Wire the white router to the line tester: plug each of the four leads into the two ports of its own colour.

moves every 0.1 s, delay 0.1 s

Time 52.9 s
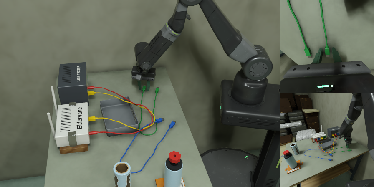C538 R505737558503599513402500518032e548600531

hold
R501499500500500500468
hold
hold
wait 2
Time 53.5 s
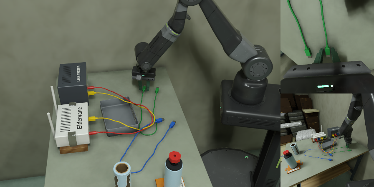C538 R505737558503599513402500518016e548600531

hold
hold
hold
R501490500
R500479499
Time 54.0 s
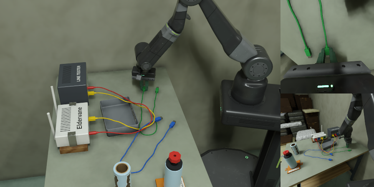C538 R505737558503599513402500518014e548600531

R498466497500497500500
R495459493500493500500
R486466483500484500500
R477479473501474500500
